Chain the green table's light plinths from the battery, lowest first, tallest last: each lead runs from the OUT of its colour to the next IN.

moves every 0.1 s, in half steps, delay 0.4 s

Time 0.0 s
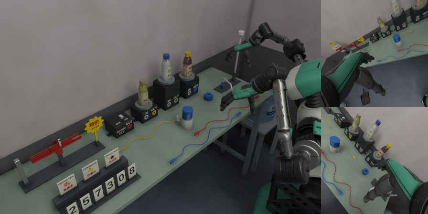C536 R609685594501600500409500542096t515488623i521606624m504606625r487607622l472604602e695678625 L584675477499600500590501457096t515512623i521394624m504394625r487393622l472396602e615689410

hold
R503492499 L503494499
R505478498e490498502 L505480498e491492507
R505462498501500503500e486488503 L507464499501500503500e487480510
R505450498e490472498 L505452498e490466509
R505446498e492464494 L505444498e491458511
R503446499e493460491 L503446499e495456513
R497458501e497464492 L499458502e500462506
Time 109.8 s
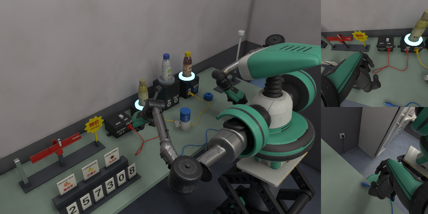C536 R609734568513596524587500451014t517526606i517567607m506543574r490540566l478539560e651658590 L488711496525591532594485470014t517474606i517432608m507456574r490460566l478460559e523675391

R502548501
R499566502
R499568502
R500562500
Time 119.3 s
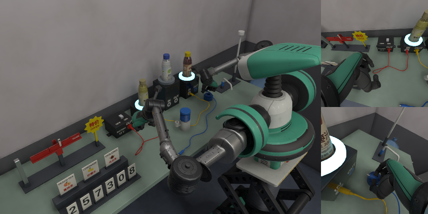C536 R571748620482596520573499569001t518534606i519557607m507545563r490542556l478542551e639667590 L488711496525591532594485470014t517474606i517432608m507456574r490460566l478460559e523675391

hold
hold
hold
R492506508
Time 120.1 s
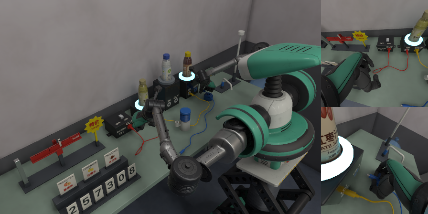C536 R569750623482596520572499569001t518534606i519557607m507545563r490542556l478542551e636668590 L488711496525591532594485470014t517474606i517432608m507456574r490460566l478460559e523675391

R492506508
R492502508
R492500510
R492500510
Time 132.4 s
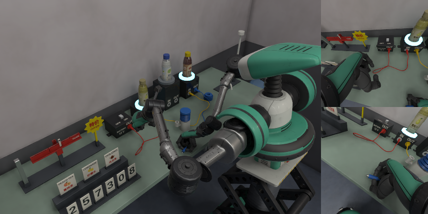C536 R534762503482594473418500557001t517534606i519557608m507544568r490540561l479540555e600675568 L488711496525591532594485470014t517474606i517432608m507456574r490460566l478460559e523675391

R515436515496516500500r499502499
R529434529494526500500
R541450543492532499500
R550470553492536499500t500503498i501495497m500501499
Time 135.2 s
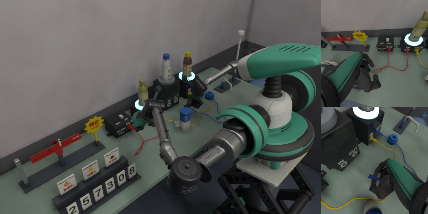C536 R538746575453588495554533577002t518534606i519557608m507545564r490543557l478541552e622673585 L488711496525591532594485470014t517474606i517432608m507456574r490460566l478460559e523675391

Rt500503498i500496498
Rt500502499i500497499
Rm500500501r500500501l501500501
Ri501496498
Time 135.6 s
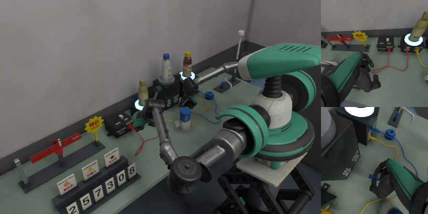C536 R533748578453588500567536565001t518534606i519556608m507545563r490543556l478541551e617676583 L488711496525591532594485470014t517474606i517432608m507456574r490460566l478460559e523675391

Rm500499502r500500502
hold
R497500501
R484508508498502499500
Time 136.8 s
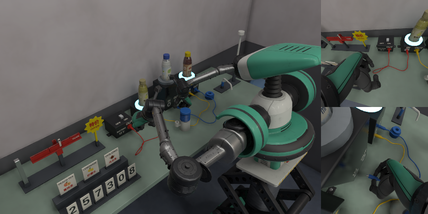C536 R524753582455589499570536562002t518534606i519557608m507544565r490543558l479541552e608681576 L488711496525591532594485470014t517474606i517432608m507456574r490460566l478460559e523675391

R494498508r500500501l500500501
R493500506t500502499i501496498
R493500506
hold
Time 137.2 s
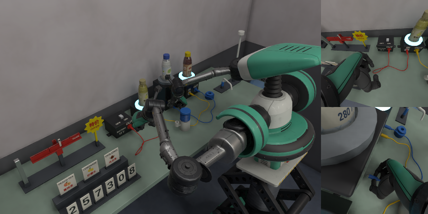C536 R520754585456590499570536561002t518534606i518557608m507545563r490543556l478541551e605682574 L488711496525591532594485470014t517474606i517432608m507456574r490460566l478460559e523675391

Rt501503499i501495498
Rt501504498i501494497m500500499r499500499
Rt501505498l500500499
Rt501506497i501493496
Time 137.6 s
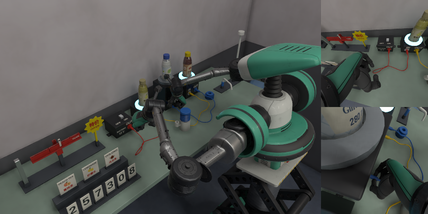C536 R519754586456590499570536561002t517534606i519557608m507545565r490543557l478541552e604682573 L488711496525591532594485470014t517474606i517432608m507456574r490460566l478460559e523675391

Rm500500499
Rt501507497i501492496r500501499
hold
Rt502509496i502490495
R498498504t503518490i504483489m500500501r500499501l501500501
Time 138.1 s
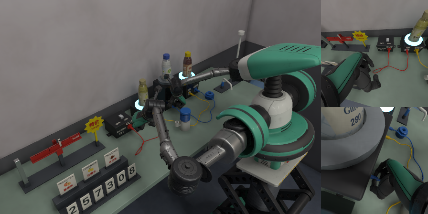C536 R519754586455589499570536561001t517534606i519557608m507545563r490543556l478541551e604682573 L488711496525591532594485470014t517474606i517432608m507456574r490460566l478460559e523675391

R496498505t504527481i506475480
R494500504t505528480i507475479l501500500
R493500506t505528479i507473478m500500499r500501499
R492498508
R492498510
R491498511i507472477
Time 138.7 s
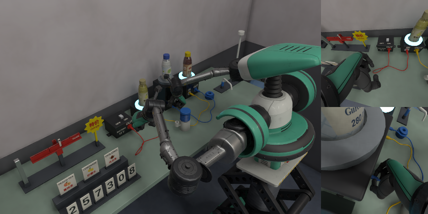C536 R518754587455590499570536561000t517536605i519556608m507545564r490542557l478541552e604683572 L488711495525591533594485470014t517474606i517432608m507456574r490460566l478460559e523675391

R488498512
R488498514
R489498511
hold
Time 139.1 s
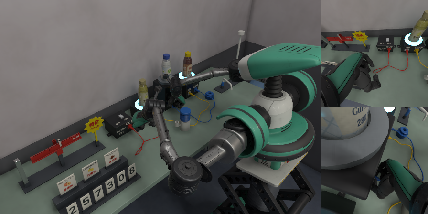C536 R518754587456590499570536561000t517537605i518557608m507545563r490543556l478541551e603683572 L488711495525591533594485470014t517474606i517432608m507456574r490460566l478460559e523675391

hold
hold
R495498507
R499498502
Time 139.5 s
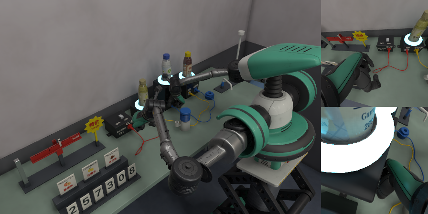C536 R517754588456590499570536561000t516537605i518558608m507545563r490543556l478541551e602683571 L488711495525591533594485470014t517474606i517432608m507456574r490460566l478460559e523675391

R501498498
R502498494
hold
hold
Rt505525482i507473478l500501499
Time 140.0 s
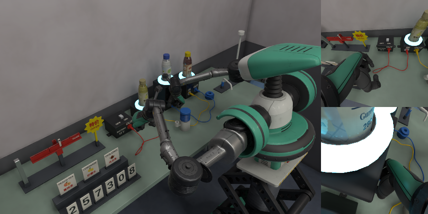C536 R517754588455589499570536561000t516537605i518558608m507545563r490543556l478541551e603683572 L488711496525591532594485470014t517474606i517432608m507456574r490460566l478460559e523675391

hold
Rt505526480i507472476
hold
Rt503521486i505477484
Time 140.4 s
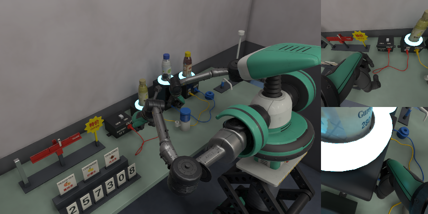C536 R517754587455589499570536561000t517537605i518557608m507545563r490543556l478541551e603683572 L488711496525591532594485470014t517474606i517432608m507456574r490460566l478460559e523675391

Rt501508496i502491496
R500498500t500499500i500500501
Rt500499500i499501500
R503496499t500498499i499502499
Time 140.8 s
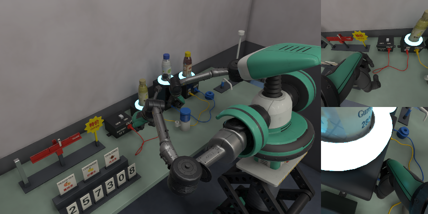C536 R517754587455590499570536561000t518537606i519557608m507545563r490543556l478542551e603683572 L488711496525591532594485470014t517474606i517432608m507456574r490460566l478460559e523675391

R516476492t500498499i500502499
R534454480t500494501i500505499m500500502r500499501l500499501
R548442462500498500500t500490501i499510499m500499506r500500503l501497503
R553442446501492498500t499489501i498510500r500499505l500499504
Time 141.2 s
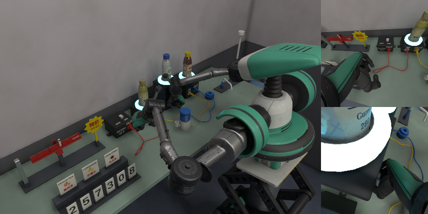C536 R517754587455589499570536562003t518535606i518560609m507545563r490543556l478542551e603683572 L488711496525591532594485470014t517474606i517432608m507456574r490460566l478460559e523675391

R542446441505482493500t499493500i499507500m499500506r500499503l501498504
R527452446508472490500m499500506r500498506l501499505
R515458454507466488500
R510460461507464488500r500499504l500500504
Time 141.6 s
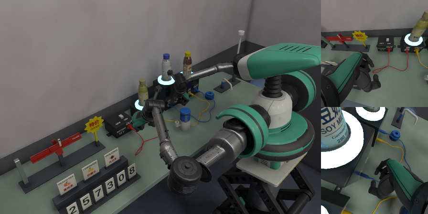C536 R526743580455589498569536563016t518525606i517569608m507544568r490543559l478540553e612675579 L488711496525591532594485470014t517474606i517432608m507456574r490460566l478460559e523675391

R506460464509464489500l500500502
R507462466509464489500r500500501
R505464467507466488500r500500501
R503466467507466488500
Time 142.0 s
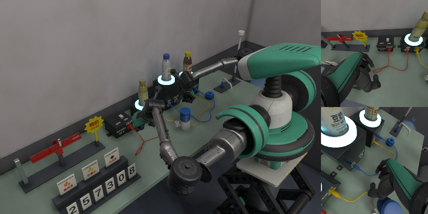C536 R531734569463593494554527580020t517522606i517572608m506544574r490541565l479539558e614668580 L488711496525591532594485470014t517474606i517432608m507456574r490460566l478460559e523675391

R502466468509464489500
R504464469509464489500
R504466469509466489500
R502468468508466490500
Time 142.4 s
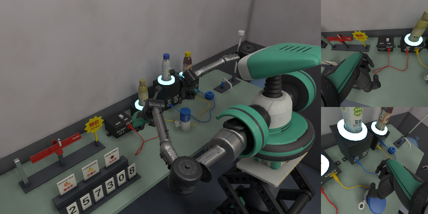C536 R533726562473596492533517593020t517522606i517572608m506544574r490540566l479539560e613663578 L488711496525591532594485470014t517474606i517432608m507456574r490460566l478460559e523675391

R501470470508466490500
R503472471509466489500
R503476471509464489500
R503482471507464488500
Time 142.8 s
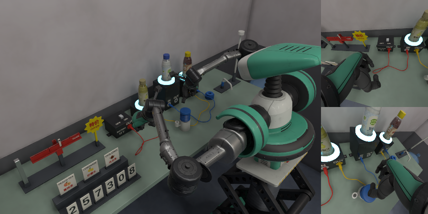C536 R534719556483598493509509599020t517522606i517572608m506544574r490540566l479539560e613658576 L488711496525591532594485470014t517474606i517432608m507456574r490460566l478460559e523675391

R503490473506466490500
R502500475508468490500
R501516483508474492500
R501528492504482495500
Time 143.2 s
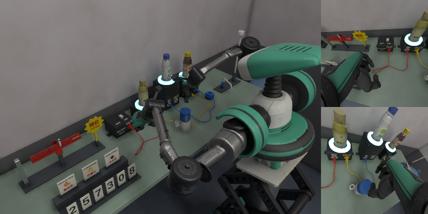C536 R535714550493600496483503599020t517522606i517572608m506544574r490540566l479539560e613654575 L488711496525591532594485470014t517474606i517432608m507456574r490460566l478460559e523675391

R501522498502490496500
hold
R500500500
hold
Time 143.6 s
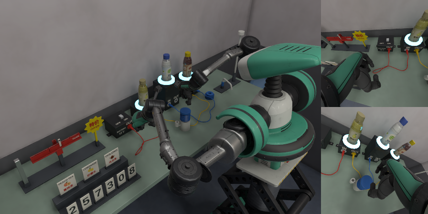C536 R535717546499600500464500593020t517522606i517572608m506544574r490540566l479539560e612654574 L488711496525591532594485470014t517474606i517432608m507456574r490460566l478460559e523675391

hold
Rt500499501i500501502m500500501
Rt501495508i499508510m500501512r500499505l500500501
Rt502483516i501520516m499510532r499499523l501498514
Rt499472516i502527514m498538547r497523549l499510538
Rt500472508i504521506m498559537r497557550l494542546
Rt497482501i504509501m499545518r499558530l492564527
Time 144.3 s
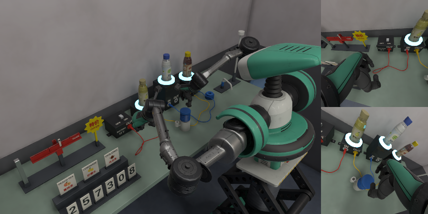C536 R535718546500600500463500593021t517522607i517573609m506544575r490540566l479539560e612654574 L488711496525591532594485470014t517474606i517432608m507456574r490460566l478460559e523675391

Ri503504499m500526502r500540506l495551506
Rm500511499r500519498l499527494
Rr500511498l500509496
R500510500t500504501i500495501m500495500r500497499l500498501
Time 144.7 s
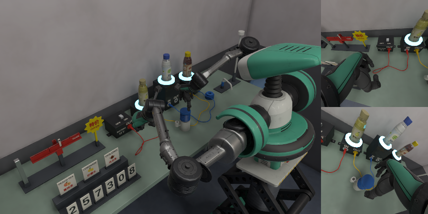C536 R535718546500600500463500593088t517492624i519602625m504589625r487576622l475562607e612654574 L488711496525591532594485470014t517474606i517432608m507456574r490460566l478460559e523675391

R496530500i500495501m500494500r500496500l500497502
R494546500t500508501i500495500r500495500
R496550500t500507501i500498500r500497500l500498501
R498550499t500523503i500490502m500494501r500497500
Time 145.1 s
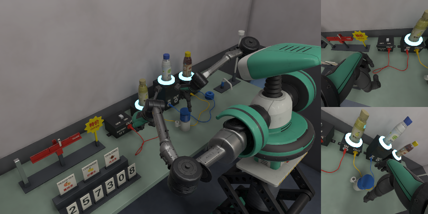C536 R535718546500600500463500593096t515488623i521605625m504606625r488605622l472603603e612654574 L488711496525591532594485470014t517474606i517432608m507456574r490460566l478460559e523675391

R500546500499502502500t500502500i500498500m500498500
R500540500t500515501i500491501m500495500
R500530500t500490498i500504499m500500499
R500520500i500503499
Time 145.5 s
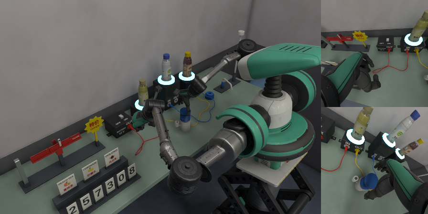C536 R534728546500600500463500593086t515497625i521598625m504599625r488598622l472598606e609659574 L488711496525591532594485470014t517474606i517432608m507456574r490460566l478460559e523675391

R500508500m500501500
hold
hold
Rt500504500i500495500m500495500r500495500l500496502
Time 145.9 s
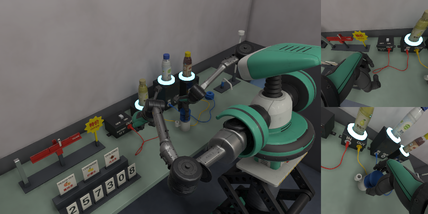C536 R534736546500600500464500593074t515505626i521593626m504595625r488597622l472597606e608662574 L488711496525591532594485470014t517474606i517432608m507456574r490460566l478460559e523675391

hold
Rt500504500i500495500m500495500r500495500l500496502
Rt500504500i500495500m500495500r500495500l500496502
Rt500504500i500495500m500495500r500495500l500496501
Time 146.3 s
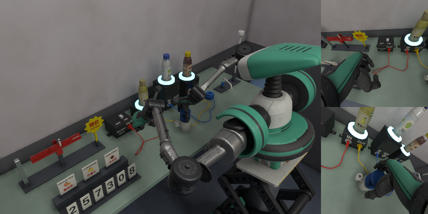C536 R534736546499600500464500593082t515498625i521595625m504595625r488596622l472596606e608662574 L488711496525591532594485470014t517474606i517432608m507456574r490460566l478460559e523675391

Rt500504500i500495500m500495500r500495500l500495501
R500500500t500504500i500495500m500495500r500495500l500496500
Rt500504500i500495500m500495500r500495500l500499499
Rt500504500i500495500m500495500r500495500l500502499
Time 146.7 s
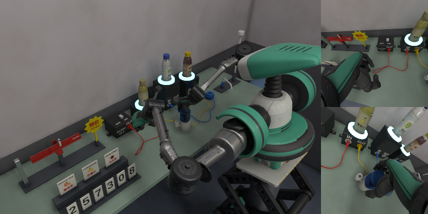C536 R534736546499600500464500593069t515504625i521588625m504588625r488589622l472589609e608662574 L488711496525591532594485470014t517474606i517432608m507456574r490460566l478460559e523675391

Rt500504500i500495500m500495500r500495500l499503498
Rt500504500i500495500m500495500r500495500l499504498
Rt500504500i500495500m500495500r500495500
Rt500504500i500495500m500495500r500495500l499508498
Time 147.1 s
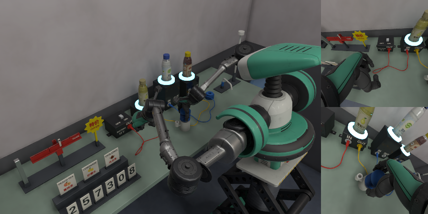C536 R534736546499600500464500593058t515508625i521582625m504582625r488583622l474582611e608662574 L488711496525591532594485470014t517474606i517432608m507456574r490460566l478460559e523675391

Rt500504500i500495500m500500501r500495500
Rt499500500i500495500m500501500r500495500
Ri500495500r500495500
Rt500504499i500499499m500498499r500496500
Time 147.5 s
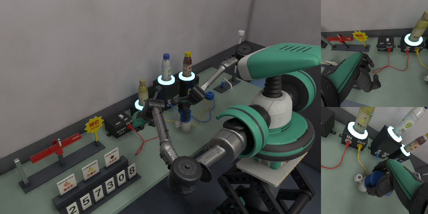C536 R534736546499600500464500593049t515512625i521575625m504577625r488577622l473584611e608662574 L488711496525591532594485470014t517474606i517432608m507456574r490460566l478460559e523675391

Rt501512499i500497499m500496499
Rt501518498i500495499m500495499
Rt501516498r500498499
Rt500515498i499493499m500494499r500497499
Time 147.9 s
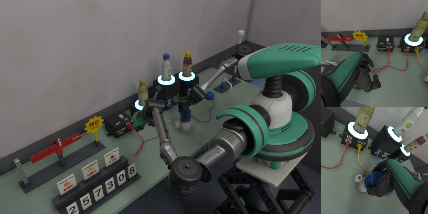C536 R534736546499600500464500593048t515511625i521572625m504578625r488571622l472590609e608662574 L488711496525591532594485470014t517474606i517432608m507456574r490460566l478460559e523675391

hold
hold
hold
R501498503500512500500
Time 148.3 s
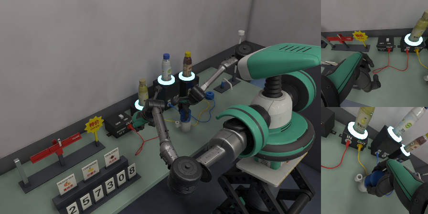C536 R534736546499600500464500593045t516515624i521572625m504577625r487572622l472590609e608662574 L488711496525591532594485470014t517474606i517432608m507456574r490460566l478460559e523675391

R502496505500526500500
R501496503500532500500
R501498503500534500500
R503500503500534500500
R502500505500534500500
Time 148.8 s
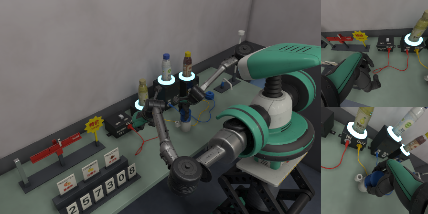C536 R534736546499600500469500595045t516514624i521572625m504576625r487572622l472590609e607663573 L488711496525591532594485470014t517474606i517432608m507456574r490460566l478460559e523675391

R502498505500532500500t498515498i500493499
R502498505500532500500
R505500504501532498500
R505500504501534498500
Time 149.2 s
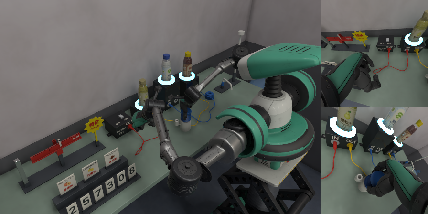C536 R535736547499600500494500600045t516514624i521572625m504576625r487572622l472590609e603665570 L488711496525591532594485470014t517474606i517432608m507456574r490460566l478460559e523675391

R503500503500534500500
R502500505500530500500e487496484
R501502503500518500500
R502500501
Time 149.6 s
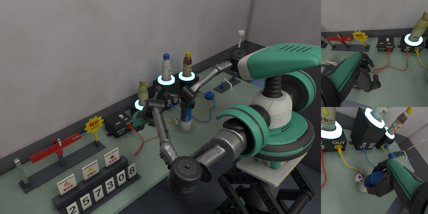C536 R535736548500600501519500598045t515514624i521572625m504577625r487572622l472590609e600667567 L488711496525591532594485470014t517474606i517432608m507456574r490460566l478460559e523675391

hold
hold
hold
Rt500507499i500497499m500497499r500499500
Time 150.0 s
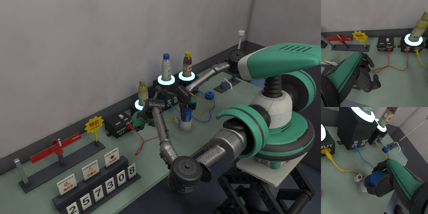C536 R535736549499600501536500593045t515514624i521572625m504576625r487572622l472590609e598667565 L488711496525591532594485470014t517474606i517432608m507456574r490460566l478460559e523675391

Rt501500500i500499500m500499500r500499500
Rt500499500i500501500m500501500r500501500l500501500
Rt500499500i500502500m500502500r500502500l500502499
Rt499499500i500503500m500503500r500503500l500503499
Rt500498500i500503500m500503500r500504500l500504499
Rt500493500i500512500m500508500r500513500l500508497
Rt500488500i500517500m500513500r500517500l499511495
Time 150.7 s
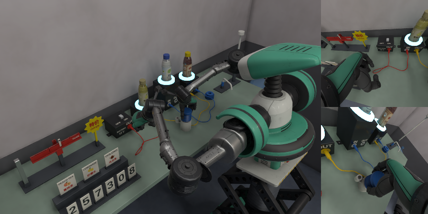C536 R536736549500600501536500593048t516512624i521573625m503578625r487573622l472590609e598667565 L488711496525591532594485470014t517474606i517432608m507456574r490460566l478460559e523675391

Rt500486500i500519500m500515500r500519500l499511495
Rt500492500
Rm501505500
Rl500501500
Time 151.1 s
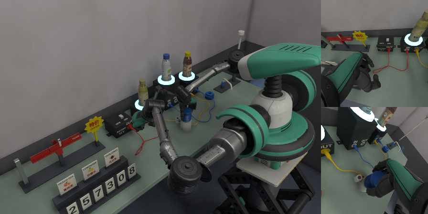C536 R536736549500600501536500593065t515505625i521585626m503586625r487585622l472597606e598667565 L488711496525591532594485470014t517474606i517432608m507456574r490460566l478460559e523675391

Rl500499500
Rl500498501
Rl500498501
Rl501496502
R500488500
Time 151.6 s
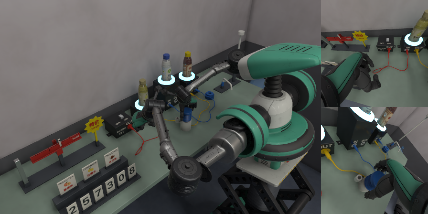C536 R536736549500600501536500593084t515497625i521596625m504596625r487597622l472603603e598667565 L488711496525591532594485470014t517474606i517432608m507456574r490460566l478460559e523675391

R500470500l500497502e503476497
R500450500l500498501e508452492
R500436500l500499500e510446491
R510424498e515436489
